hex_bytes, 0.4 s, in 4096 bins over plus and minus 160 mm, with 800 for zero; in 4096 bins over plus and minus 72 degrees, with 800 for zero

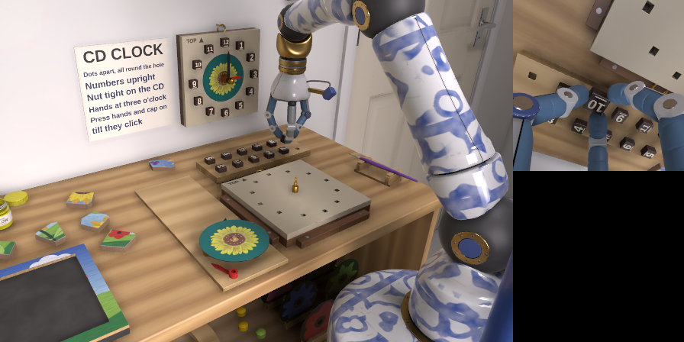R 82 398 957, -1 100 1, -84 0 -55, 21, tips 0 -18 145, 16 9 146, -16 9 146. Base. Camera 489, 1 46 89, 100 -3 0

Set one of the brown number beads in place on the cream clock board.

A9BBFE7D98018057D9F4D800800800800800800800800800800800800
